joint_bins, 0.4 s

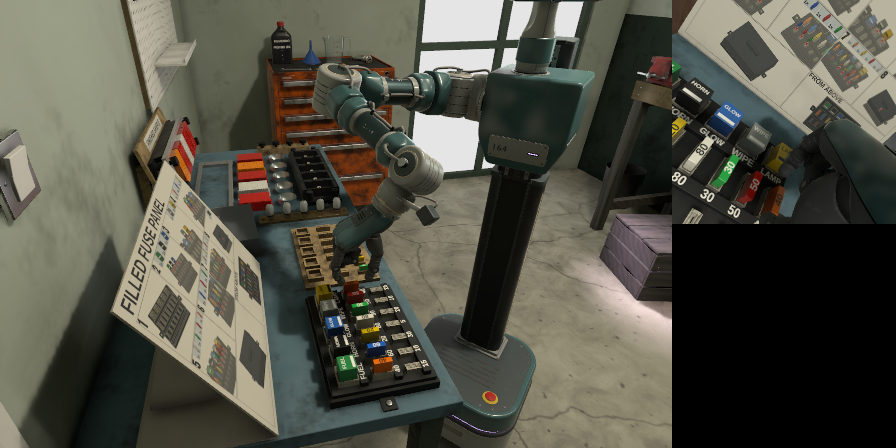R joints 99 30 -107 97 61 -90 110, 600 -109 83, -1 -2 -100, 75 -66 1, 22, tips 16 20 124, 16 72 125, 7 43 69, -10 41 60, -22 40 54. Torso joints 642. Camera 1115 227 556, -70 -51 -51, -59 81 0

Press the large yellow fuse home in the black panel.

123 83 132 77 134 132 123 62 128 128 128 128 128 128 128 128 129 128 128 129 127 128 129 129
